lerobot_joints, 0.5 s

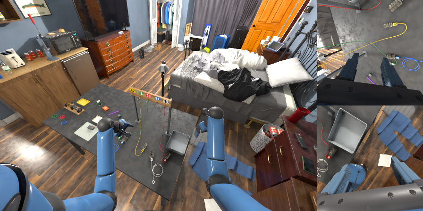R joints 1 24 94 0 -110 156, 593 -226 291, 14 0 -99, 38 -92 5, 94. L joints 15 7 114 19 -94 44, 554 267 303, 51 -20 -83, -65 54 -53, 53. Torso joints 845. Base. Camera 112 10 975, 71 9 -69, 12 -99 0
{"right_j1.pos": 1.2, "right_j2.pos": 24.5, "right_j3.pos": 93.8, "right_j4.pos": 0.3, "right_j5.pos": -110.2, "right_j6.pos": 156.3, "right_grip.pos": 100, "left_j1.pos": 15.0, "left_j2.pos": 7.3, "left_j3.pos": 114.5, "left_j4.pos": 19.1, "left_j5.pos": -93.5, "left_j6.pos": 44.2, "left_grip.pos": 56, "t1.pos": 845.0, "forward.pos": 0.0, "left.pos": 0.0, "turn_left.pos": 0.0}

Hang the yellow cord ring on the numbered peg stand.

{"right_j1.pos": 1.2, "right_j2.pos": 24.5, "right_j3.pos": 93.9, "right_j4.pos": 0.3, "right_j5.pos": -110.2, "right_j6.pos": 156.3, "right_grip.pos": 100, "left_j1.pos": 15.5, "left_j2.pos": 13.6, "left_j3.pos": 109.4, "left_j4.pos": 24.1, "left_j5.pos": -86.7, "left_j6.pos": 5.1, "left_grip.pos": 45, "t1.pos": 845.0, "forward.pos": 0.0, "left.pos": 0.2, "turn_left.pos": 0.0}
